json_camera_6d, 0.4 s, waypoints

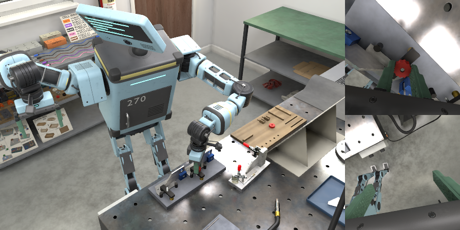R -438 45 1132, 2 80 59, -88 30 -37, 110. L 110 232 1466, 2 81 59, -33 56 -76, 28. Base. Camera 1125, -2 -80 -59
{"right": {"position": [-0.438, 0.045, 1.132], "rotation": [0.476, 0.515, -0.713, -0.879, 0.297, -0.373], "gripper": 0.110}, "left": {"position": [0.110, 0.232, 1.466], "rotation": [0.943, 0.181, -0.280, -0.333, 0.564, -0.756], "gripper": 0.028}, "base": [0.000, 0.000, 0.000]}

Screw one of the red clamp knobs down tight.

{"right": {"position": [-0.438, 0.045, 1.132], "rotation": [0.476, 0.515, -0.713, -0.879, 0.297, -0.373], "gripper": 0.110}, "left": {"position": [0.110, 0.232, 1.466], "rotation": [0.342, 0.550, -0.762, -0.940, 0.216, -0.265], "gripper": 0.000}, "base": [0.000, 0.000, 0.000]}
